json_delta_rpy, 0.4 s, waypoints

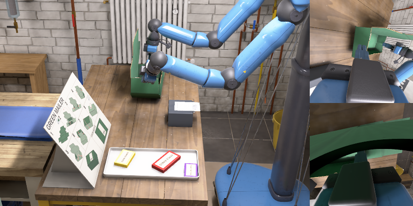R 628 -266 80, 11 -1 -99, -11 -99 0, 0. L 657 67 157, 26 -64 -72, -9 -76 64, 1. Base. Camera 643 1732 1008, -2 -86 -51, -100 2 0

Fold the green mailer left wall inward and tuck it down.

{"right": {"position": {"x": 0.0, "y": -0.7, "z": -6.2}, "rotation": {"roll": 0.2, "pitch": 0.3, "yaw": 0.1}}, "left": {"position": {"x": 1.8, "y": 6.1, "z": -64.0}, "rotation": {"roll": -16.9, "pitch": 1.8, "yaw": -0.1}, "grip": 0.64}, "base": {"forward": 0.0, "left": -0.1, "turn_left": 0.0}}
